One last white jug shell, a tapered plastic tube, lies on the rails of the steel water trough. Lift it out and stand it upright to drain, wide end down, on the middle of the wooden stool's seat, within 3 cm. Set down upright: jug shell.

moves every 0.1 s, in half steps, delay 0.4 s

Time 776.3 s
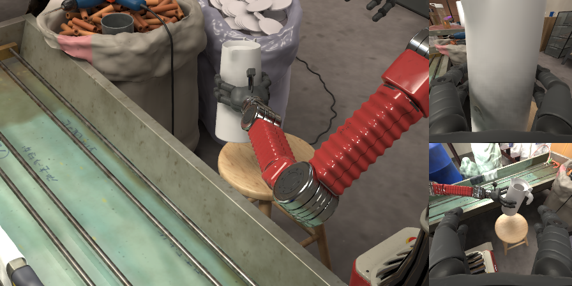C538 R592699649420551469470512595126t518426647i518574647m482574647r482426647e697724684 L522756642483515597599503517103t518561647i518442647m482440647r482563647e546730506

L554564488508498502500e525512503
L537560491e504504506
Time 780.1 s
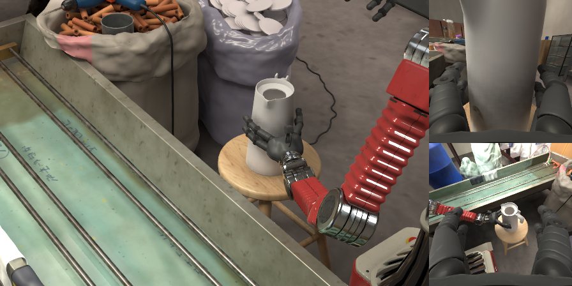C538 R592699649420551469470512595126t518426647i518574647m482574647r482426647e697724684 L543782639477490597597499523126t518573647i518427647m482427647r482573647e570749510

L514484442496496498500i500499499e525486443
L519468423490494498500e540476415
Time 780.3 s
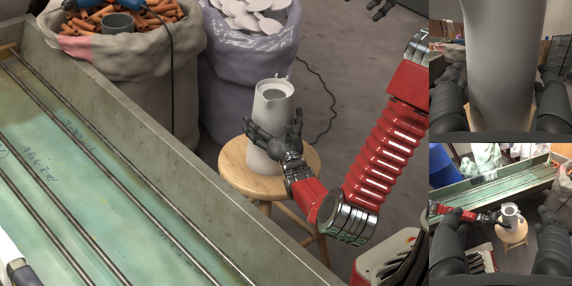C538 R592699649420551469470512595126t518426647i518574647m482574647r482426647e697724684 L543782639477490597597499523126t518574647i518426647m482426647r482574647e570749510

L523450414486492496500
L522440415484492497500
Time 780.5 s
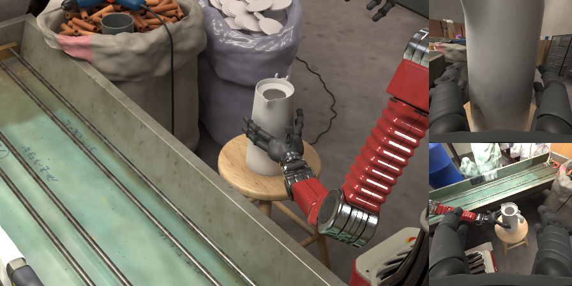C538 R592699649420551469470512595126t518426647i518574647m482574647r482426647e697724684 L544782637477490597597499523126t518574647i518427647m482426647r482574647e570749510

L521436423484492497500
L518436433485492495500
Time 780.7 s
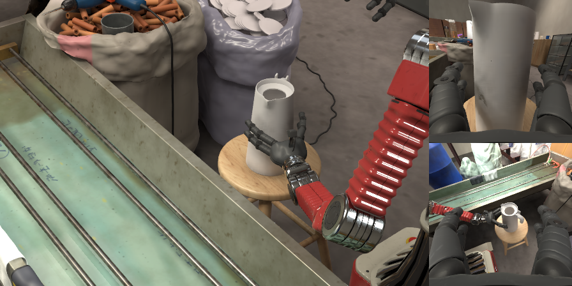C538 R592699649420551469470512595126t518426647i518574647m482574647r482426647e697724684 L545781631475492597597499525126t518574647i518426647m482426647r482574647e571748504

L512450451490494498500
L508464469496496498500
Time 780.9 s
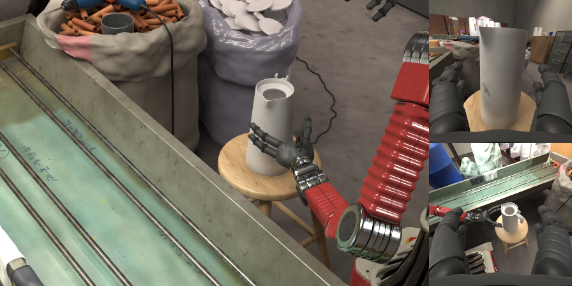C538 R592699649420551469470512595126t518426647i518574647m482574647r482426647e697724684 L547776622473498596596499527126t518574647i518426646m482426647r482574647e577744494

L503480484
hold
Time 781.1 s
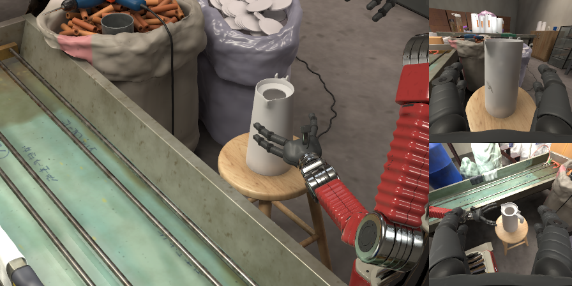C538 R592699649420551469470512595126t518426647i518574647m482574647r482426647e697724684 L549770614470504595595500530126t518574647i518426646m482426647r482574647e584740485

hold
hold
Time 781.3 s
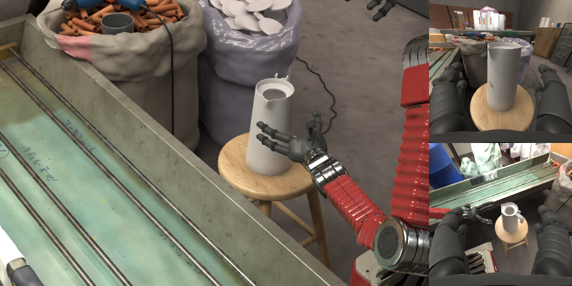C538 R592699649420551469470512595126t518426647i518574647m482574647r482426647e697724684 L550765609469508595595500532126t518574647i518426646m482426647r482574647e591738479

hold
hold
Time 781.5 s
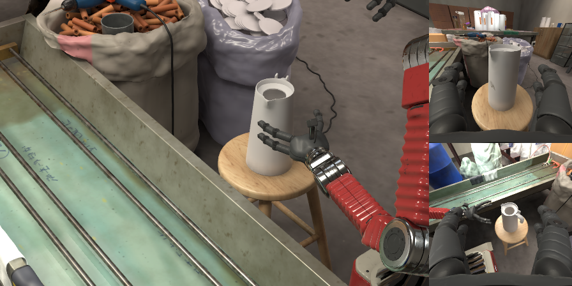C538 R592699649420551469470512595126t518426647i518574647m482574647r482426647e697724684 L551764608468508594595499532126t518574647i518426646m482426647r482574647e594736477

hold
hold
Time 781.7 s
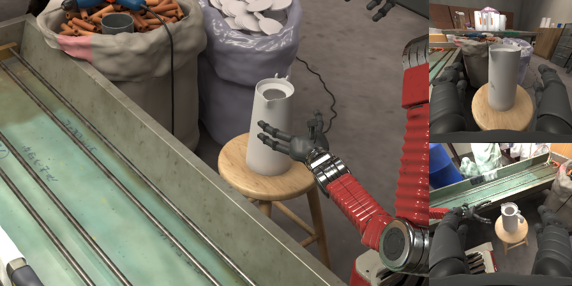C538 R592699649420551469470512595126t518426647i518574647m482574647r482426647e697724684 L551764608468508594595499532126t518574647i518426646m482426647r482574647e593736477

hold
hold
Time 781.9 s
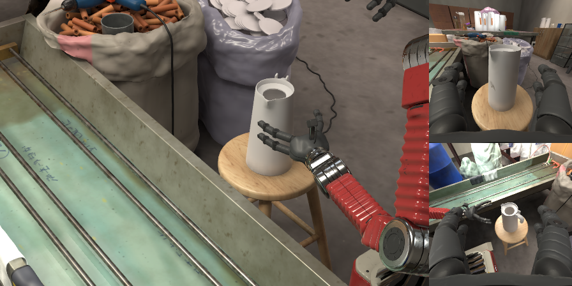C538 R592699649420551469470512595126t518426647i518574647m482574647r482426647e697724684 L551764608468508594595499532126t518574647i518426646m482426647r482574647e593736477

hold
hold
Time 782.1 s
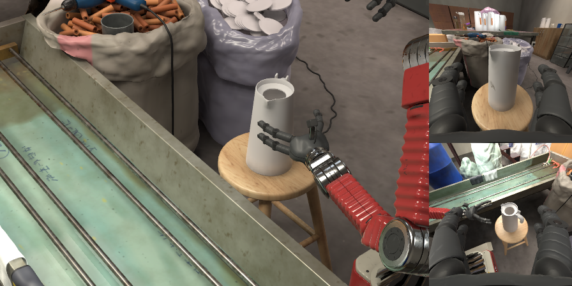C538 R592699649420551469470512595126t518426647i518574647m482574647r482426647e697724684 L551764608468508594595499532126t518574647i518426646m482426647r482574647e593736477

hold
hold
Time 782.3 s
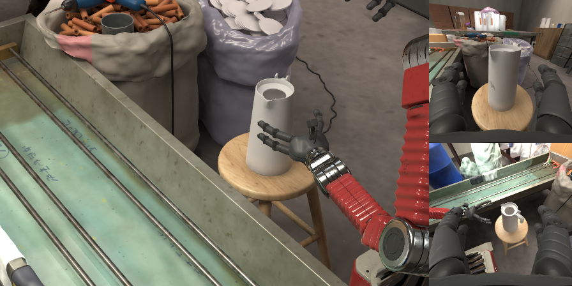C538 R592699649420551469470512595126t518426647i518574647m482574647r482426647e697724684 L551764608468508594595499532126t518574647i518426646m482426647r482574647e593736477

hold
hold
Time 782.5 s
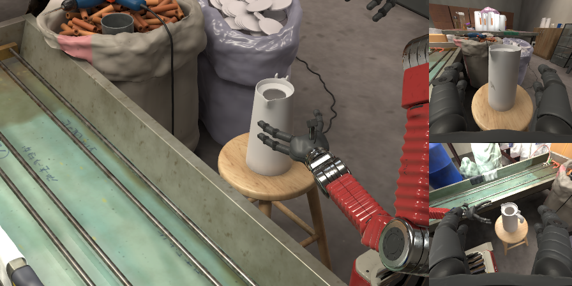C538 R592699649420551469470512595126t518426647i518574647m482574647r482426647e697724684 L551764608468508594595499532126t518574647i518426646m482426647r482574647e593736477

hold
hold
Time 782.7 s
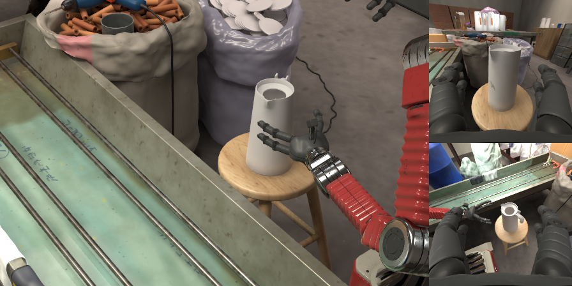C538 R592699649420551469470512595126t518426647i518574647m482574647r482426647e697724684 L551764608468508594595499532126t518574647i518426646m482426647r482574647e593736477

hold
hold
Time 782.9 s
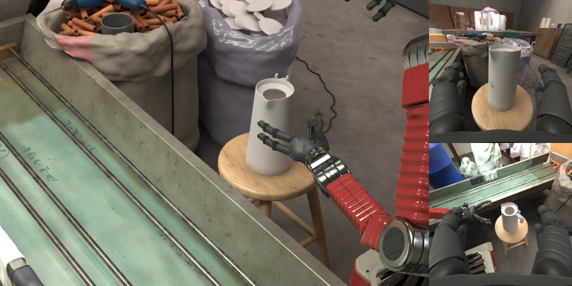C538 R592699649420551469470512595126t518426647i518574647m482574647r482426647e697724684 L551764608468508594595499532126t518574647i518426646m482426647r482574647e593736477

hold
hold
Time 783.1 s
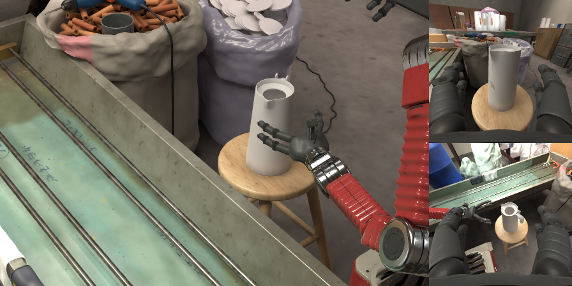C538 R592699649420551469470512595126t518426647i518574647m482574647r482426647e697724684 L551764608468508594595499532126t518574647i518426646m482426647r482574647e593736477

hold
hold
